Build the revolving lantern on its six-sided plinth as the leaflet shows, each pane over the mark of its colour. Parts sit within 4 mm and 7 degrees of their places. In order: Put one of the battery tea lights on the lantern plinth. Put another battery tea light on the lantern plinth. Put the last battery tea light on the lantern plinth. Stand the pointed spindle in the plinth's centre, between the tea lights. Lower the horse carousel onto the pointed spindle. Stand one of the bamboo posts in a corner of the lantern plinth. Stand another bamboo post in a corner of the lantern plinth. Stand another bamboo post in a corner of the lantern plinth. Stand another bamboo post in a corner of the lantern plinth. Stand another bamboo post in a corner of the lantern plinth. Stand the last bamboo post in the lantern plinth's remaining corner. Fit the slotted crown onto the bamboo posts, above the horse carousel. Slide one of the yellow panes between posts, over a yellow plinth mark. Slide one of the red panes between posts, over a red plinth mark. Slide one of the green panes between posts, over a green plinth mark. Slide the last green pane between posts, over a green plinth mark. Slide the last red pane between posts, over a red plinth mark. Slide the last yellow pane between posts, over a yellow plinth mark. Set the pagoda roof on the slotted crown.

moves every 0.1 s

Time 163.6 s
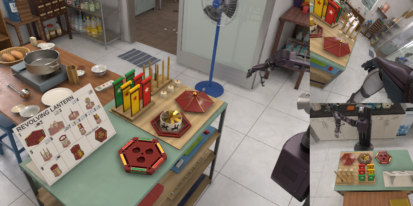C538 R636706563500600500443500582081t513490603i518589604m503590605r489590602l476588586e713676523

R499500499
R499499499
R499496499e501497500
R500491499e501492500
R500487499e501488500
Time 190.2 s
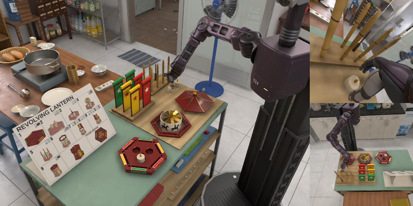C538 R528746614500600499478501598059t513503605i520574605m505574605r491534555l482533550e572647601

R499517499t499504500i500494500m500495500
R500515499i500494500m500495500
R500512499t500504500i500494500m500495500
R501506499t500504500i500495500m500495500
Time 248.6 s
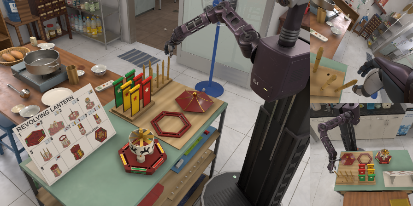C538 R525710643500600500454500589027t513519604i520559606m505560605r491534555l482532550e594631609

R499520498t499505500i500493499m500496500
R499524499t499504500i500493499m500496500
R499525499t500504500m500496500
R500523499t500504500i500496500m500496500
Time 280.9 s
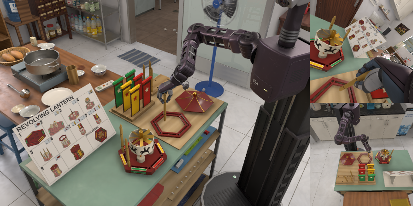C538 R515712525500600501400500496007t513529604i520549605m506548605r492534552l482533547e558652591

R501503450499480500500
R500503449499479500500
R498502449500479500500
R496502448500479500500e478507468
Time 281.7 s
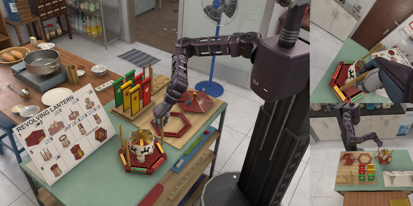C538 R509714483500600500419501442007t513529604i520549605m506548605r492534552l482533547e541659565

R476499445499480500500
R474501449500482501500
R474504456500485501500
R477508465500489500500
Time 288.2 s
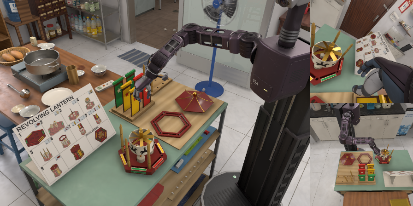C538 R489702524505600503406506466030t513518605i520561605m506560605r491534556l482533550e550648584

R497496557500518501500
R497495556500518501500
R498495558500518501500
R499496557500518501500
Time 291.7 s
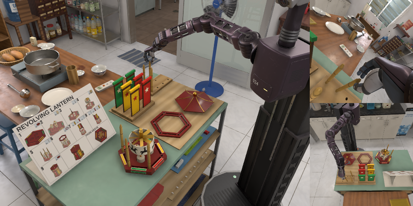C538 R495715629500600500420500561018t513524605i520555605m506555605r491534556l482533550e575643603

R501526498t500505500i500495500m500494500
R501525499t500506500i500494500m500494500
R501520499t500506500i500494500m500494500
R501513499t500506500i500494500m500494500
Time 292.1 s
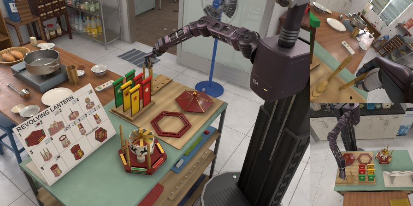C538 R495724629501600500420501561007t513529605i520549606m506548606r491534556l482533550e571647601

Rt500504499i500498499m499499499
R501502498t500506498i499497499m499499499r500500498l500501499
Rm500500499l501500498
Rt501505498i499497499r500500498l501500498
Rr500501498l500500498
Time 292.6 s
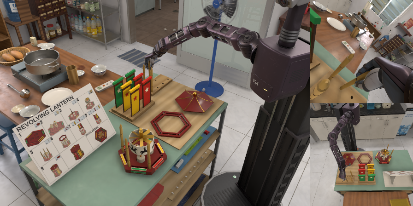C538 R495725629501600500421501561006t512530605i520550606m505548605r492533554l482533549e571647601

hold
hold
R500494499
R500487498
R501479498
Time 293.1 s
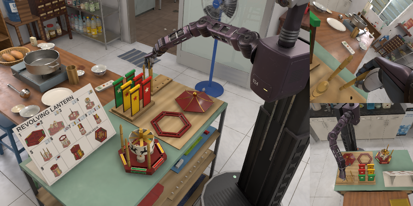C538 R495723629501600500420501561006t512530605i520550606m506548605r492534552l482533547e571646601

R503472497500499500500
R507465490500498500500
R514462481500496500500
R521466467500495500500
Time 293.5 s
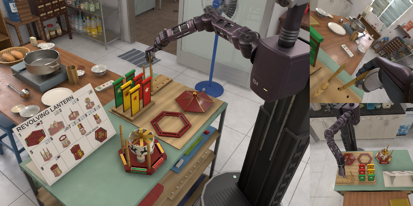C538 R497711626501600500419500558006t512530605i520550606m506548605r492534552l482533547e579640605

R526474456500494500500
R527483447500493500500e527487508
R525491444499493499500t502505499i499496499r500500499l501501499e519493505
R518496441499492499500e508498502
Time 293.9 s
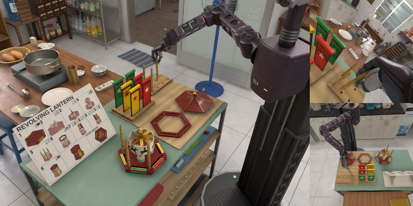C538 R507703607500600501414500551006t513530605i520550606m506548605r492534552l482533547e590634608

R511499439499492499500
R502501439500492500500
R494503439500492500500
R487504439499491499500
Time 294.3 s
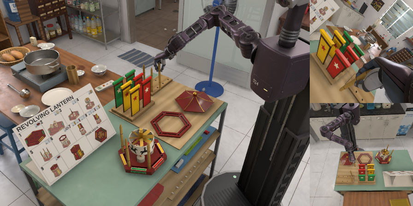C538 R509703583500600501409500541006t513530605i520550606m506548605r492534551l482534546e585636607

R482505440499491499500
R478506442500491500500
R477507443500491500500
R476507444499491500500
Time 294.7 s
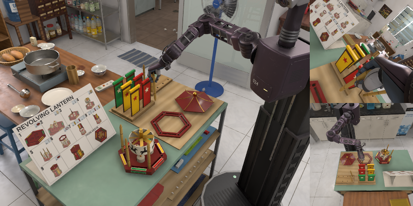C538 R501705560501600500404501530006t513530605i520550606m506548605r492534551l482534546e570644600

R477508444500491500500
R477509444500492501500e463518468
R478510444500492501500e465516465
R478511444500492501500e467515462
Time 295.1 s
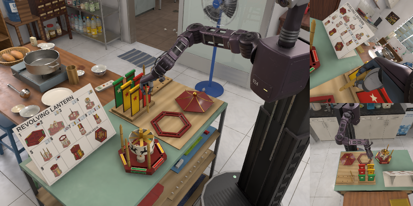C538 R491709538501600500402501518006t513530605i520550606m506548605r492534551l482534546e554652587

R479512444500492500500e470515460
R480512445500493500500e473514458
R481512447499494501500e476512457
R484512452499495501500e481512460
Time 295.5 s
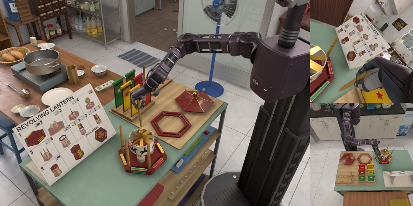C538 R483714516501600500400501508006t513530605i520550606m506548605r492534551l482534546e543657570

R487512460500496501500
R491511472500497501500
R495509482
R499505492
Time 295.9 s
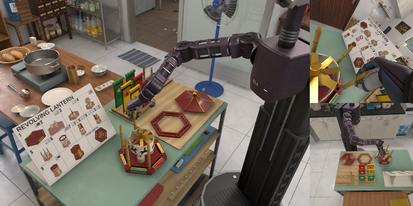C538 R478719503500600500400500504006t513530605i520550606m506548605r492534551l482534546e539661558

R501502497
hold
hold
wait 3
R502498501
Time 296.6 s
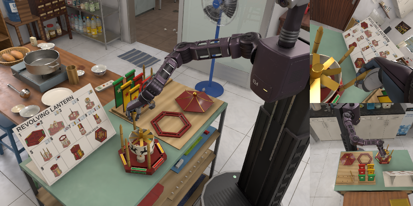C538 R478720503500600500400500504006t513530605i520550606m506548605r492534551l482534546e538662558

hold
hold
hold
Rt500504499i499496498l501499500
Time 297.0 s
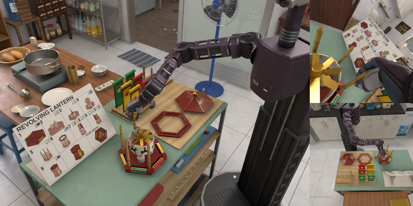C538 R478719503500600500400500504006t513530605i520550606m506548605r492534551l482534546e539662558

Ri499497499
hold
hold
Rt501505499i500497499l501499500
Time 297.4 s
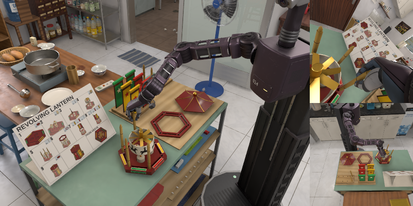C538 R478719503500600500400500504007t513530605i520550606m506548605r492534551l483533546e539662558

hold
hold
hold
hold
R501500500499500500500
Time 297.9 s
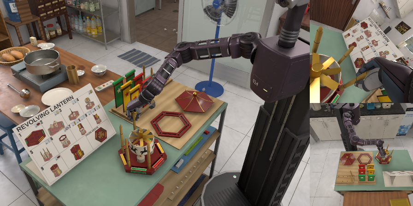C538 R478719503500600500400500504006t513530605i521550606m506548605r492534551l483532546e539662558

R501502501497500500500
R502504503496500500500
R502505503497500500500
R502505502498500500500
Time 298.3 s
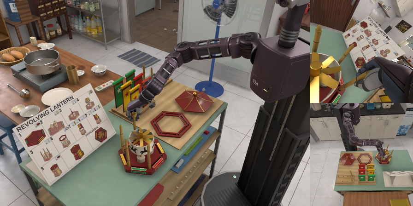C538 R478721504500600495400501504006t513530605i521550606m506548605r492534551l483532546e540663560

R501505501497500500500
R501505501497500500500
R501505501497500500500
R501505500
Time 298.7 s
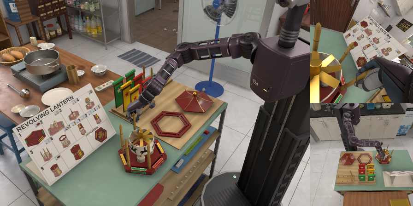C538 R478724504501600492400501504006t513530605i521550606m506548605r492534551l483532546e540664561

R501506500
R502505500
hold
hold
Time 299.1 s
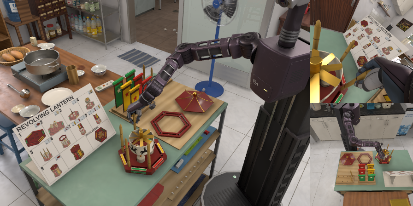C538 R478725504500600491400501504006t513530605i521550606m506548605r492534551l483532546e541665561

R501499499
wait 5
Rt501503499i500498499
Rt500501500i500499500m500499500
Rt500499500i500501500m500501500
Rt500497500i500503500m500504500
Rt500494500i500506500m500506500
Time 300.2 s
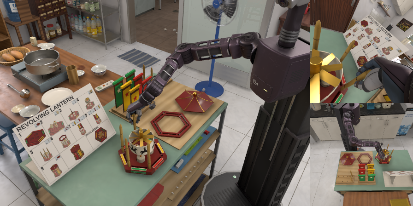C538 R478725504501600491400501504011t513528605i521553606m506550605r492534551l483532546e541665561

Rt500488499i499511499m500512500r500500502l500500501
Rt500491500i499507500m500509500r500499502
Rr500499502l500500501
Rt500499500r500500502l500500501
Rl500500501
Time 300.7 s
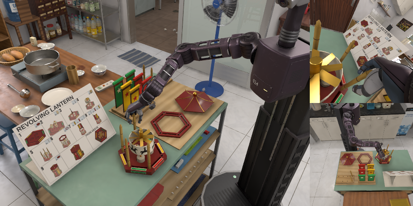C538 R478725504501600491400501504029t513518605i520561606m506560605r492534554l483532548e541665561

Rl500500501
Rr500500501l500500501
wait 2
R501497500l500501501
R501491500
R501484499
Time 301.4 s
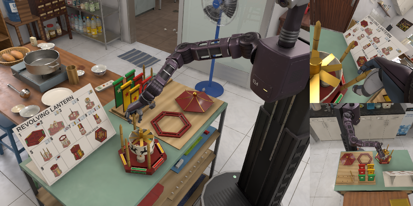C538 R478724504501600491400501504029t513519605i520561606m506560605r492534555l482533550e541664561

R501474499
R502468500
R501469500
R502476501
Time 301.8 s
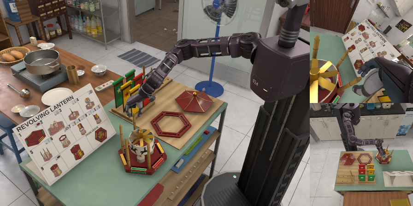C538 R478713504500600491400501504029t513518605i520561606m506560605r492534555l482533550e540660563

R502482507
R504488516
R505489530500501500500
R507490543501501500500
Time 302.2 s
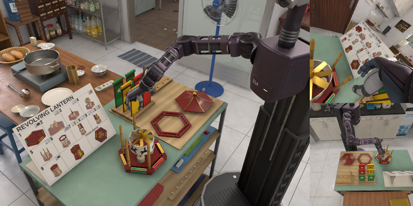C538 R479707511500600491400501504029t513519605i520561606m506560605r492534555l482533550e542657569

R509490552501501500500
R510490556502501500500e525483540
R510490558
R510491557502502500500
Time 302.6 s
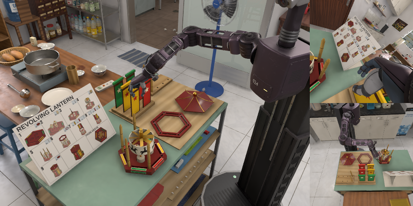C538 R482703533500600493400500506029t513519605i520561606m506560605r492534555l482533550e552651585

R510492557
R509492557501502500500
R509492557501502500500
R510493558502502500500
